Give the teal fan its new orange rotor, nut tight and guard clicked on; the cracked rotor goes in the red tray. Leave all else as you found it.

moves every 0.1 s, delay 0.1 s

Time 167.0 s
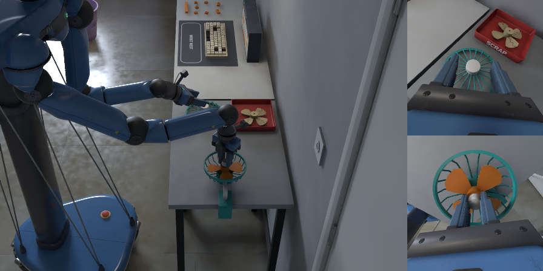C542 R527849600500600500557500418023e449794583 L504853699573555540548500412062e381827674

R499500500501520500500
hold
hold
hold
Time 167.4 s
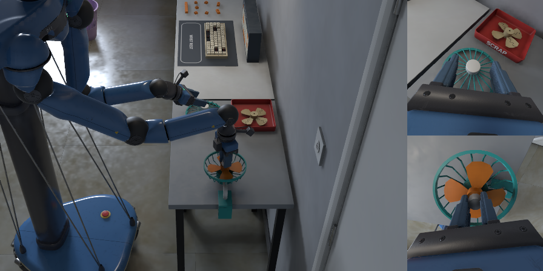C542 R527849600501600500542500409023e448795583 L504853699573555540548500412062e381827674

R499500500500500501500
R499500500500500501513
hold
hold
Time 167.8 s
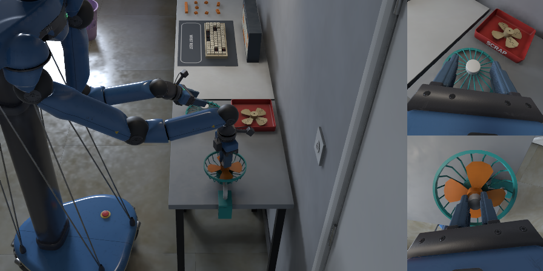C542 R527849600500600500542500409035e448795583 L504853699573555540548500412062e381827674

hold
R500499500501496500500
R501499500501477500500
R500500500500456500500
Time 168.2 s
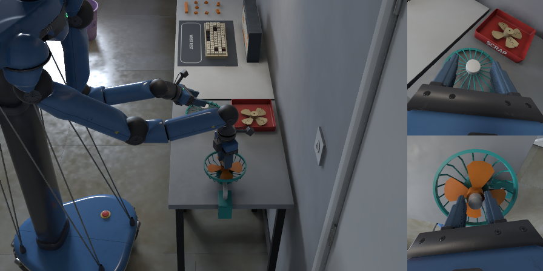C542 R527849600500600501563501422036e449794582 L504853699573555540548500412062e381827674

R500500500500447499500
R500500500500446499500
R500499500500445500500
R500499500499445500500
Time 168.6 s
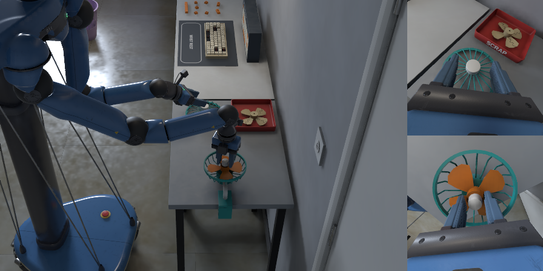C542 R527849600500600501599500484036e449794582 L504853699573555540548500412062e381827674

R500500500500445500500
R500500500500446500500
R500499500500446500500
R499499500500445500500
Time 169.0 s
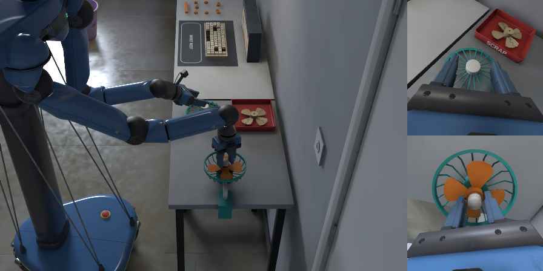C542 R527849600500600500571500570036e449794583 L504853699573555540548500412062e381827674

R499500500500445500500
R500500500500445500500
R500500500500445500500
R500499500500446499500
